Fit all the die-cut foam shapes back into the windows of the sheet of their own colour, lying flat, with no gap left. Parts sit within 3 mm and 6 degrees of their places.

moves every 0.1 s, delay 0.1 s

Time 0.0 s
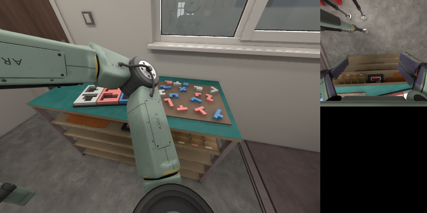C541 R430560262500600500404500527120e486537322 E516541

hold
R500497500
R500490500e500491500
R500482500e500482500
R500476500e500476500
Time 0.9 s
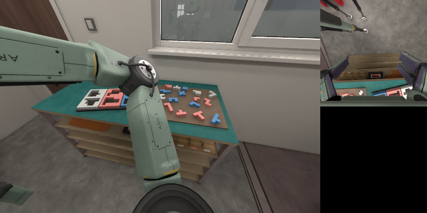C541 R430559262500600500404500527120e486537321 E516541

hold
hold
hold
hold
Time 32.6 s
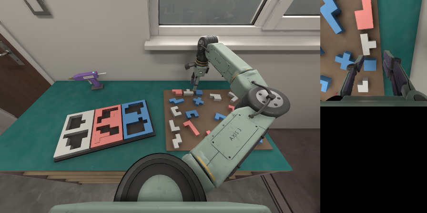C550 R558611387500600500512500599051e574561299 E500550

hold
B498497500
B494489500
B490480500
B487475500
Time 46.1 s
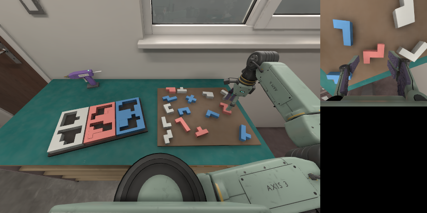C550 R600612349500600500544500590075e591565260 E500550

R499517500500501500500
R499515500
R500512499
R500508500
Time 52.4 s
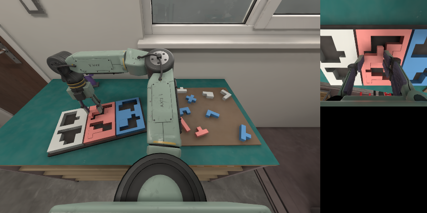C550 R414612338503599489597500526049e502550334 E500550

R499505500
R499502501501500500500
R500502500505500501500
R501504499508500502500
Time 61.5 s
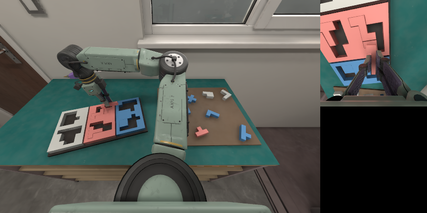C550 R426608347512599501484501599011e506553334 E500550

R480507506501492500500
R489505504
R496503502501498501500
R499501502
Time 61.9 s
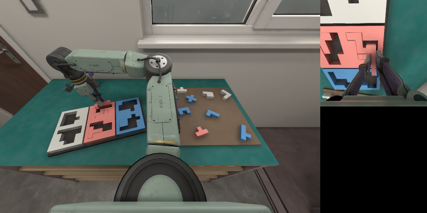C550 R418610349513599503474500597011e500554335 E500550

hold
hold
R500504499
R499507499499500500500
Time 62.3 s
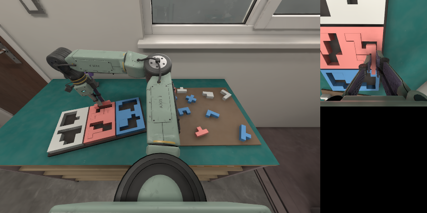C550 R418610350512599504474499596011e500554335 E500550

R499508499
R499506500
R499504500
R498502499500500501500
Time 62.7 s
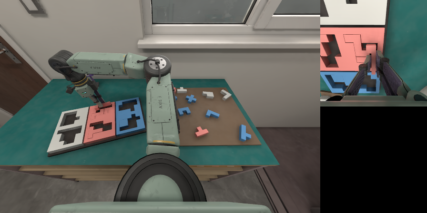C550 R418613349512599503474500596011e500556335 E500550

R500503500499500505500
R502505500498500509500
R503508500497500509500
R502508499498500506500
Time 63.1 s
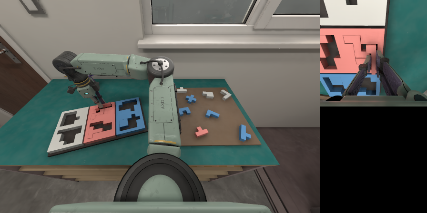C550 R418615349504600501474500596011e506559336 E500550

R501505499499500503500
R501502499
hold
hold
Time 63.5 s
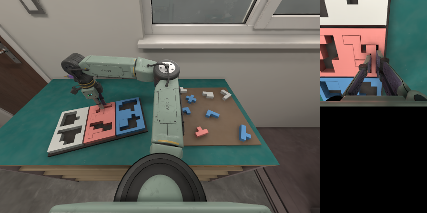C550 R418616349500600500474500596011e508560336 E500550

R500500500500500500517
hold
hold
hold
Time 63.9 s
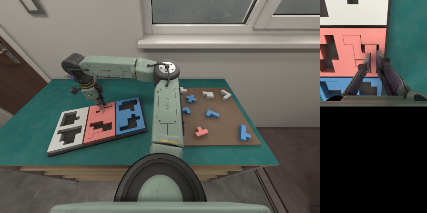C550 R418616349500600500474500596022e508560336 E500550

hold
hold
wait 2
R503494501500501500500
R507488503500501500524
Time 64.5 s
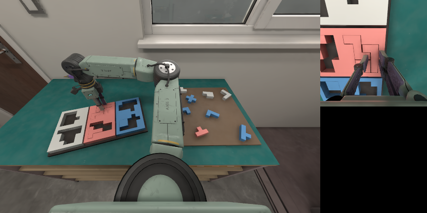C550 R419616349500600500474500597028e508560336 E500550

R516482506500501500500
R525482510500502500500
R538483515500503500500
R547487518500504500500
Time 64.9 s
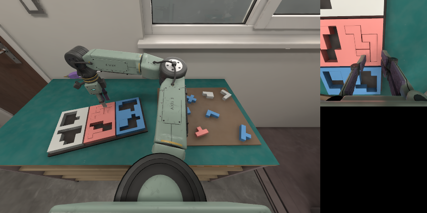C550 R428609353500600500477500597049e517557334 E500550

R554490521500504500500
R556493522500504499500e544503488
R557496522500504499500
R558499522500505499500
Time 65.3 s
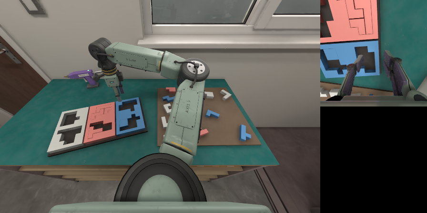C550 R448606360500600500481500598052e530557331 E500550

R559500523500505500500
R558500523500505500500
R557500522500504499500
R557500522500504499500
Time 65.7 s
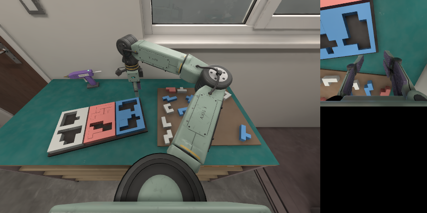C550 R474606370500600500489500599052e550559322 E500550

R557500522500504500500
R557501522500505500500
R557502522500505499500
R556503522500504499500
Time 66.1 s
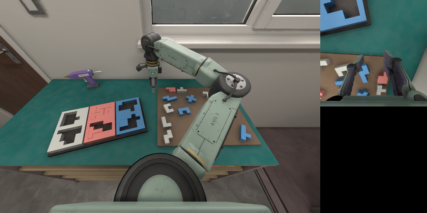C550 R495606378499600500494500600052e558560316 E500550

R553505521500504499500
R547508518500504499500
R537509514501503499500
R529509511501502500500
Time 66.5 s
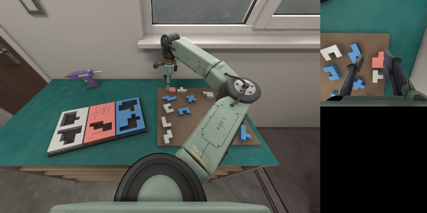C550 R516608386500600499500501600052e564561312 E500550

R519508507
R511506505
R504503502500501499500
R502501501
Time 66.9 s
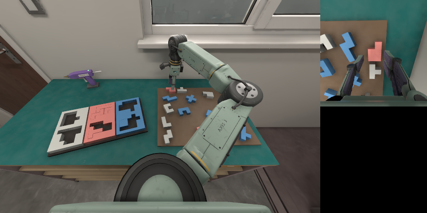C550 R523611389500600500502500600052e566563310 E500550

hold
hold
R498507501501499500500
R496514502
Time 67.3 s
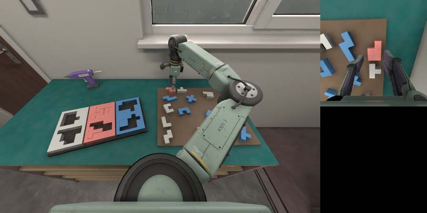C550 R523612389500600500502500600052e566564310 E500550

R496517501
R497516501
R499512500
R500509500
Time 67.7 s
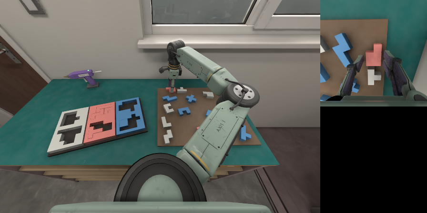C550 R522618390500600501501499600052e566567311 E500550

hold
R500502500
R500500500
R500500500500500501478
hold
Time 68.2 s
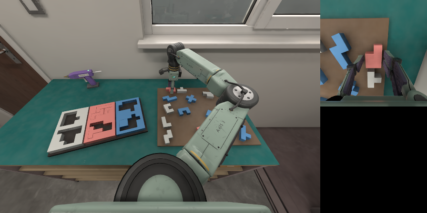C550 R522620390500600501501499600052e566567311 E500550

hold
hold
hold
hold
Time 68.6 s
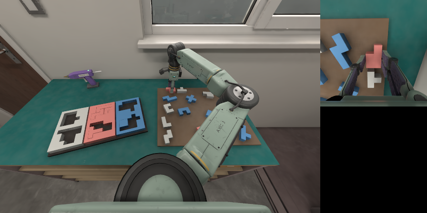C550 R522619390499600501501499600038e566568310 E500550

hold
hold
hold
hold
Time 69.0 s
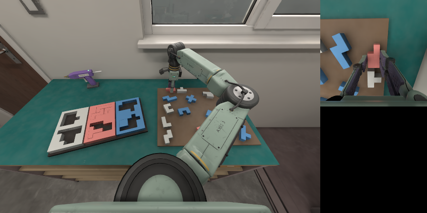C550 R522619390499600501501499600031e566568310 E500550

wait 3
R500500500
hold
hold
R500492500
R500484500
